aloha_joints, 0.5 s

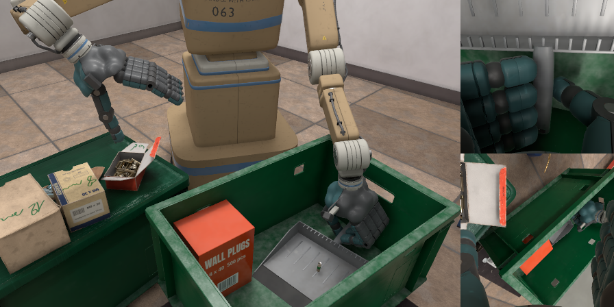R joints 27 75 104 109 -83 -63, 529 -322 551, 2 60 -80, 8 79 60, 156, tips 0 -96 181, 43 93 184, 14 93 184, -14 93 184, -43 93 184. L joints 62 6 38 -2 -75 48, 702 190 200, 6 15 -99, -83 -54 -13, 14, tips 0 29 179, 43 -11 146, 14 -11 146, -14 -11 146, -43 -11 146. Torso joints 88. Camera 1310 -290 931, -81 19 -55, 22 98 0
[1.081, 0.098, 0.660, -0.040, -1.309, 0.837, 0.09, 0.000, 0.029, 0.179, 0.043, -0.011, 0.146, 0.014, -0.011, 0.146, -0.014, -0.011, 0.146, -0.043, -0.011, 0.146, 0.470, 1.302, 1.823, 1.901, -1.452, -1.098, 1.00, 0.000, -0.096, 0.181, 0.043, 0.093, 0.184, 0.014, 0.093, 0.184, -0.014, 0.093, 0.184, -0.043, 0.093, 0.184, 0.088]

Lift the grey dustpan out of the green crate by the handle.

[1.059, 0.098, 0.749, -0.046, -1.378, 0.832, 0.00, 0.000, 0.011, 0.172, 0.043, -0.009, 0.145, 0.014, -0.009, 0.145, -0.014, -0.009, 0.145, -0.043, -0.010, 0.145, 0.470, 1.303, 1.824, 1.901, -1.451, -1.098, 1.00, 0.000, -0.096, 0.181, 0.043, 0.093, 0.184, 0.014, 0.093, 0.184, -0.014, 0.093, 0.184, -0.043, 0.093, 0.184, 0.088]
